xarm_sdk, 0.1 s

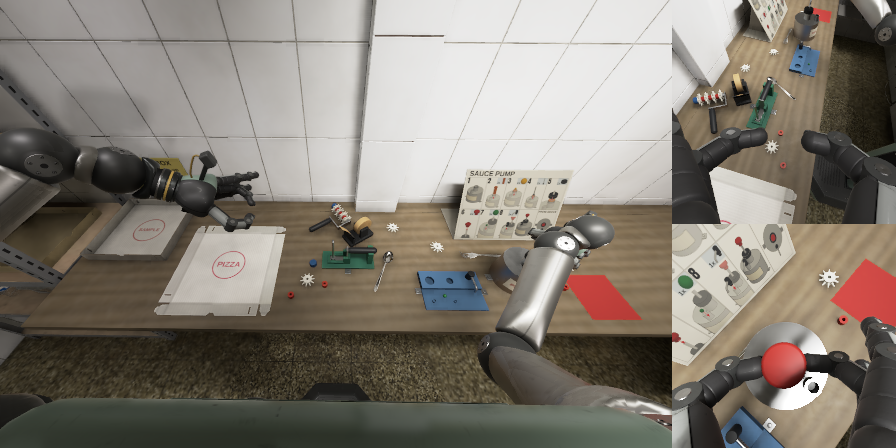R 552 -672 1072, 41 -46 -79, -72 -69 3, 29, tips 0 -24 126, 23 78 145, 0 23 128, -23 78 145. L 481 195 1288, 18 -79 -58, -98 -22 0, 29, tips 0 25 129, 23 -101 130, 0 -22 131, -23 -103 129. Base. Camera 128 7 1653, 65 1 -76, 1 -100 0
right.set_servo_cartesian([551.7, -672.4, 1072.3, 178.1, -38.0, -44.9])
right.set_gripper_position(199)
right.move_thumb(0.0, -24.5, 125.8)
right.move_index(23.0, 78.3, 145.1)
right.move_middle(0.0, 22.7, 127.8)
right.move_ring(-23.0, 78.2, 145.1)
left.set_servo_cartesian([480.6, 194.7, 1288.3, 180.0, -54.3, -77.2])
left.set_gripper_position(196)
left.move_thumb(0.0, 24.6, 128.5)
left.move_index(23.0, -101.4, 130.4)
left.move_middle(0.0, -22.2, 130.6)
left.move_ring(-23.0, -102.6, 129.2)
base.move(0.0, 0.0, 0.0)

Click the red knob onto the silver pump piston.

right.set_servo_cartesian([551.6, -671.9, 1058.0, 178.1, -37.4, -44.9])
right.set_gripper_position(101)
right.move_thumb(0.0, -5.5, 119.2)
right.move_index(23.0, 78.2, 145.3)
right.move_middle(0.0, -8.2, 111.6)
right.move_ring(-23.0, 77.7, 145.2)
left.set_servo_cartesian([482.2, 192.7, 1288.4, 179.9, -54.2, -77.2])
left.set_gripper_position(200)
left.move_thumb(0.0, 25.2, 128.6)
left.move_index(23.0, -102.5, 129.3)
left.move_middle(0.0, -22.4, 130.7)
left.move_ring(-23.0, -101.9, 130.0)
base.move(0.0, 0.2, 0.0)
